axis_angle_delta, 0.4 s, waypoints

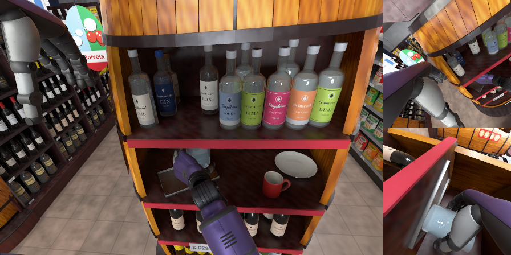R 835 -156 79, 89 -30 -34, 32 95 -1, 121, tips 26 8 218, 37 155 219, 7 155 220, -22 156 212, -48 159 190. L 492 110 615, 0 1 -100, -100 -1 0, 168, tips 26 19 216, 37 -182 218, 7 -183 219, -22 -184 213, -49 -181 180. Camera 84 -260 779, 83 13 -54, 11 -99 -8

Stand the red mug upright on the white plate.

right position: -1.0 0.3 0.0; gripper: 14.1; thumb: 0.0 -1.0 0.0; index: 0.0 1.0 0.0; middle: 0.0 1.0 0.0; ring: 0.0 1.0 0.0; little: -0.1 1.0 -0.4
left position: 0.0 0.0 0.0; rotation: -0.55 0.30 -0.78 0.7
